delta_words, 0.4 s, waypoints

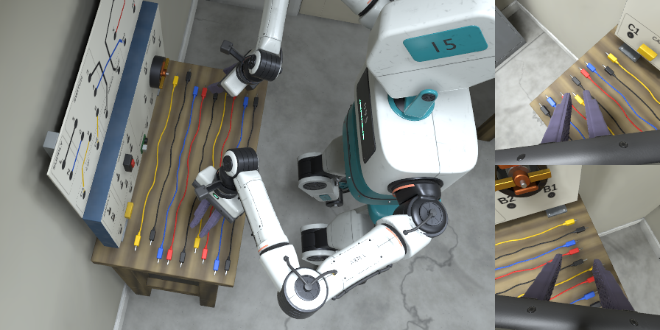R 25 1328 738, -37 87 32, 62 -2 78, 55. L -18 1328 330, -33 88 -33, -71 0 71, 22. Camera 1464, 7 93 35, 100 -7 0

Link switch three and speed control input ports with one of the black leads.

R left 55 down 55 away 44 tipaway 6 cw 25 tipleft 8 close 33 L left 75 down 56 away 9 tipnear 4 ccw 16 tipleft 6
